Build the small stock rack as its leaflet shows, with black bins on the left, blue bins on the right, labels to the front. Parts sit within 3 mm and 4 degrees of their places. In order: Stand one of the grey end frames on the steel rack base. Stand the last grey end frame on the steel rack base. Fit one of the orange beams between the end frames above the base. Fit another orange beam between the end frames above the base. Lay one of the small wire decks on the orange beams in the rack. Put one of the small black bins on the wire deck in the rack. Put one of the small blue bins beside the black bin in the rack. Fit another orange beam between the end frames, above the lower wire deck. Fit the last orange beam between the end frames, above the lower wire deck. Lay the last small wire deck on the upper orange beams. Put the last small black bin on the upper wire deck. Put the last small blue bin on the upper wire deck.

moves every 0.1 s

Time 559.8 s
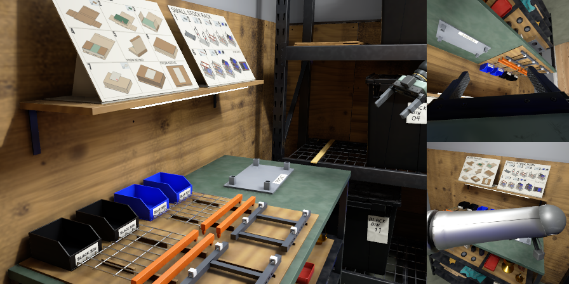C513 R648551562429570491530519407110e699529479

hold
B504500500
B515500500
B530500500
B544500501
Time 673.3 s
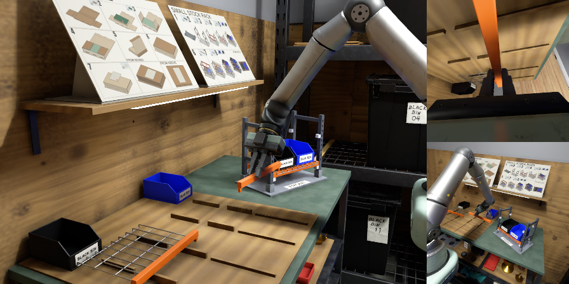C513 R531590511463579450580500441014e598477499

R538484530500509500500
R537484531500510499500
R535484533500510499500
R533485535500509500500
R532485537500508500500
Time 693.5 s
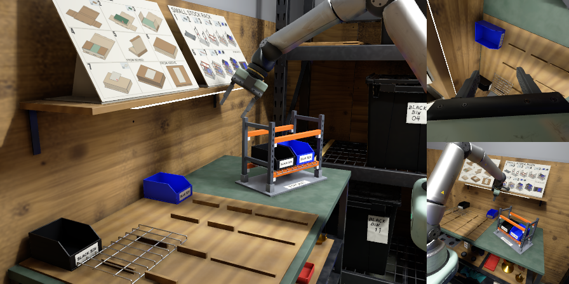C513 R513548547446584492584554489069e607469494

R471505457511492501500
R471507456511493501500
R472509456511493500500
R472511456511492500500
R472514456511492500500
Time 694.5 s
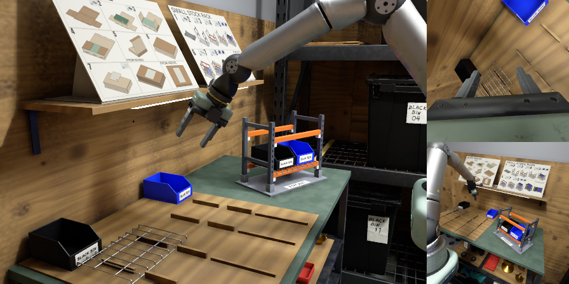C513 R482563499446583512580546539069e592477466

R477525460513490498500
R478527460513489498500
R478529461513488498500
R479531463514488497500
R481532463514488497500
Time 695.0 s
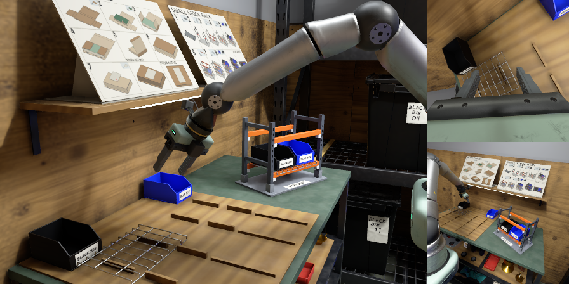C513 R469579477447582522570529565069e581492449

R482534463513488497500
R482535466513487496500
R483537467512487496500
R484536469511488497500
R488529476509490497500
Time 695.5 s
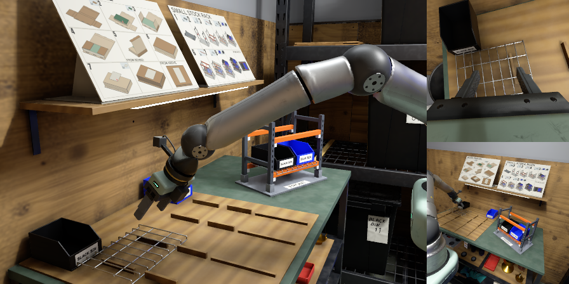C513 R460599458447580528553506585069e573514436

R492520484506493498500
R496510492503496499500
hold
hold
hold
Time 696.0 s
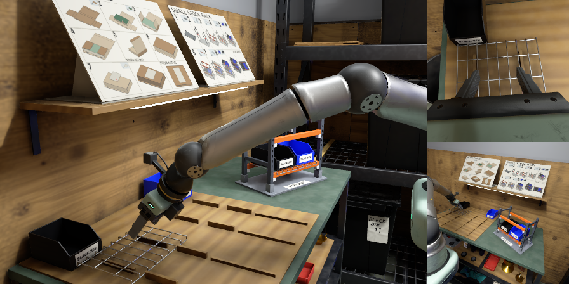C513 R457604454446579529547499588069e571521434

R498507501
R495515503
R492523505500500501500
R490527506
R490524505
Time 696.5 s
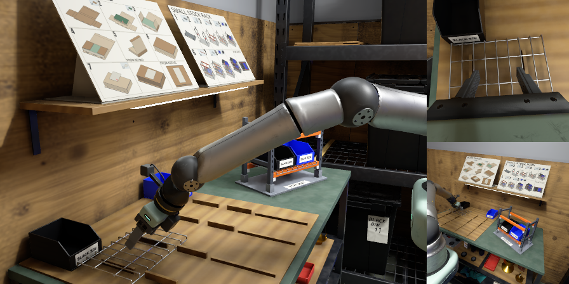C513 R454613456446579529547500588069e568529436

R491518504
R493513504
R494510503
R496505501
R499502501
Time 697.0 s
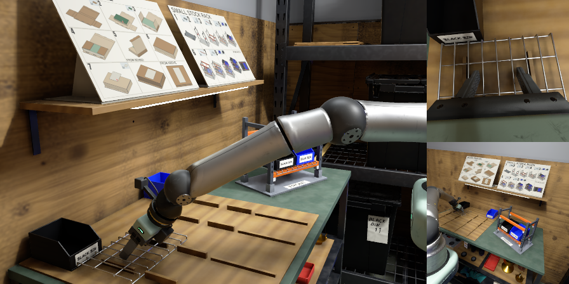C513 R450620457446579529547500588069e565538440

hold
R500500500500499500460
R500500500500499500460
R500499500500500500460
R500499500500500500490
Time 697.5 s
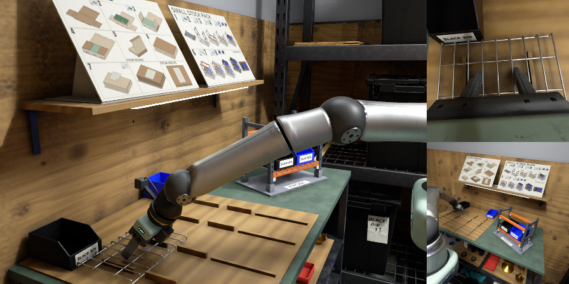C513 R450620458446579529546500589058e565538440

R500498500500500500490
R500492500500500500490
R501483500
R504473500
R506467500
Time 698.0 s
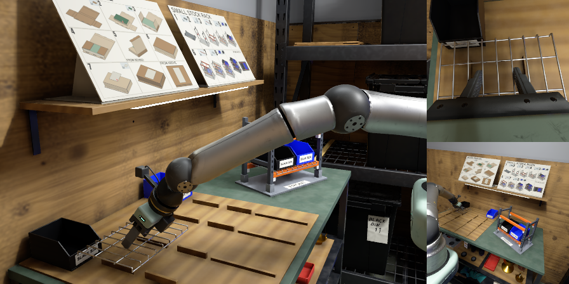C513 R451611458445579529546500589058e566532439

R507471500e508476493
R506480501
R503490500
hold
hold
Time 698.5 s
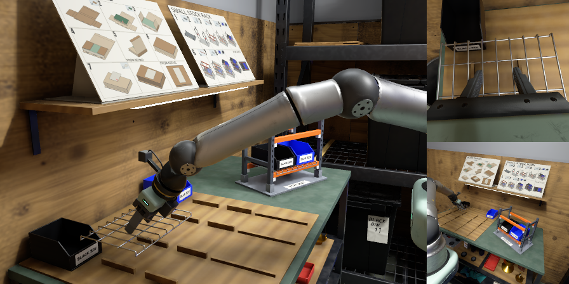C513 R453604458446579529546500589058e569524437

R506494507
R513488515
R521482524
R527479532
R531476536
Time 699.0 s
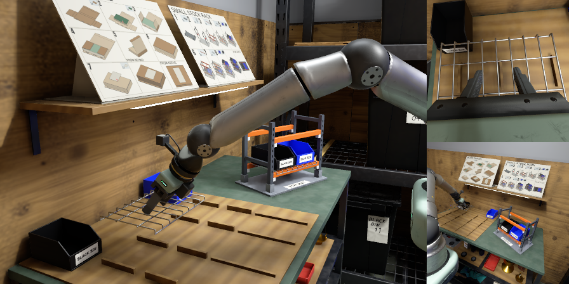C513 R464596470445579529546500589058e574509439

R531475537
R530475537
R530475537500501500500
R530476538
R530476538500501499500
